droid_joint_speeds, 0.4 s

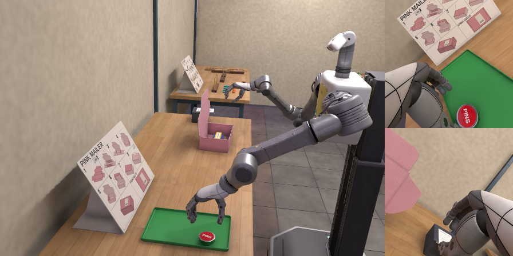R joints 5 39 9 132 25 -67 23, 593 -429 193, 53 0 -85, 85 0 53, 32, tips 15 27 134, 25 75 135, 7 75 136, -11 75 132. L joints 55 104 -86 95 106 -21 -2, 525 692 96, 0 0 -100, -100 0 0, 69, tips 12 -8 134, 25 -94 136, 7 -94 136, -11 -95 131. Torso joints 686. Base. Camera 376 1650 784, 20 -91 -36, -97 -22 3

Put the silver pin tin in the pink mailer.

[0.00, -0.01, -0.01, -0.01, -0.01, 0.01, 0.00, 0.69, 0.000, 0.000, 0.000, 0.000, 0.000, 0.000, 0.000, 0.000, 0.000, 0.000, 0.000, 0.000, 0.08, -0.04, -0.16, -0.02, -0.01, 0.09, 0.01, 0.33, 0.000, 0.000, 0.000, 0.000, 0.000, 0.000, 0.000, 0.000, 0.000, 0.000, 0.000, 0.000, 0.004, 0.000, 0.000, 0.000]
